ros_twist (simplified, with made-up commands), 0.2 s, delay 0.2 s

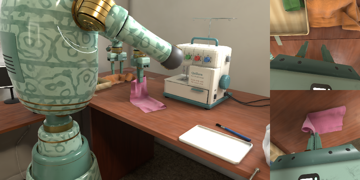R 413 -88 117, 1 -1 -100, -22 -98 1, 2. L 484 189 100, -1 0 -100, 98 -21 -1, 46. Base. Camera -355 -870 416, 65 69 -31, 73 -68 0

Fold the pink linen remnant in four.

right_twist: {linear: {x: -0.017, y: -0.065, z: -0.023}, angular: {x: 0.00, y: 0.00, z: 0.00}}
right_gripper: {position: 0.004}
left_twist: {linear: {x: 0.000, y: 0.000, z: 0.000}, angular: {x: 0.00, y: 0.00, z: 0.00}}
left_gripper: {position: 0.046}
cmd_vel: {linear: {x: 0.000, y: 0.000}, angular: {z: 0.00}}
